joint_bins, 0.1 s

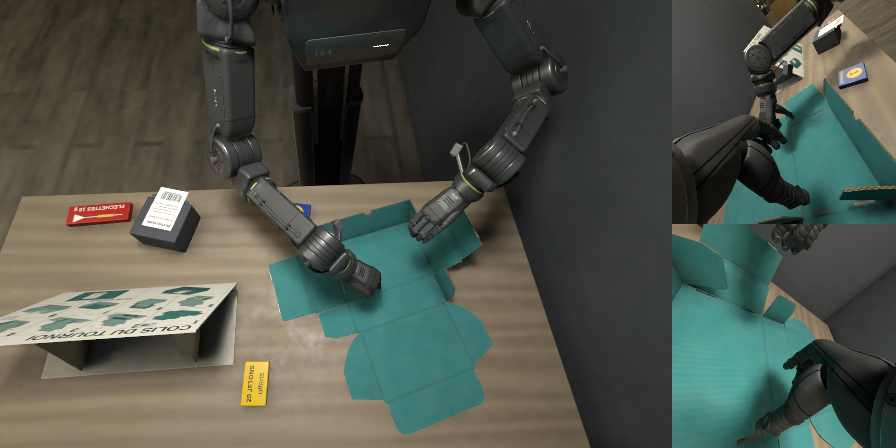R joints 20 16 -34 86 43 -60 -31, 495 -42 61, 2 3 -100, 53 85 4, 48, tips 13 -3 105, 13 78 107, 5 36 62, -9 34 55, -18 33 50. L joints 28 47 -46 117 65 -61 -20, 418 112 170, 1 -2 -100, -36 93 -3, 63, tips 12 -2 105, 18 -77 105, 3 -77 105, -10 -78 102, -23 -78 91. Torso joints 851. Base. Camera 675 -186 829, -41 13 -90, 23 97 4

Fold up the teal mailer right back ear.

131 131 131 120 142 132 113 144 128 129 127 128 128 128 128 128 128 128 128 128 128 128 128 129 122 125 127 120 126 134 221 128 129 128 128 127 128 128 127 128 128 127 128 128 127 127 128 128 128 128
